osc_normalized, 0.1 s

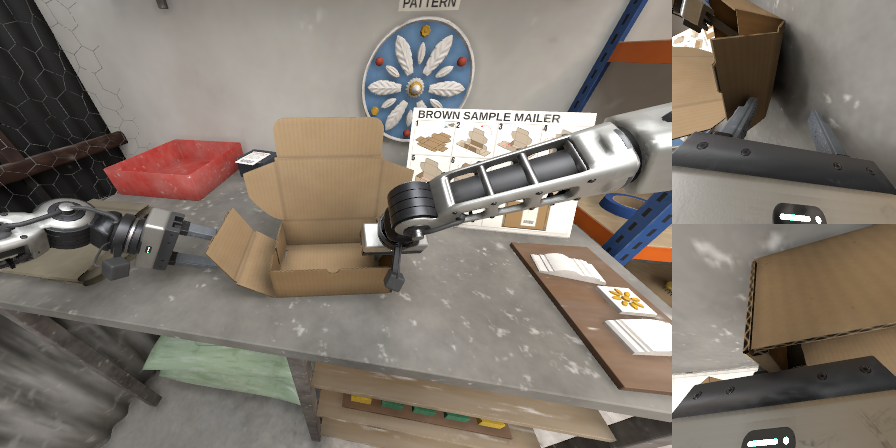R 479 -100 23, 47 2 -88, -5 100 -1, 9. L 455 242 56, 30 -78 -56, -3 57 -82, 72. Base. Head 0 37. Camera 125 0 376, 80 0 -60, 0 -100 0

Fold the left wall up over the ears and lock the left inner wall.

[0.000, 0.000, 0.000, 0.000, 0.000, 0.000, 0.87, 0.005, -0.107, 0.022, -0.030, -0.020, 0.006, -0.30, 0.000, 0.000, 0.000, 0.000, 0.000]
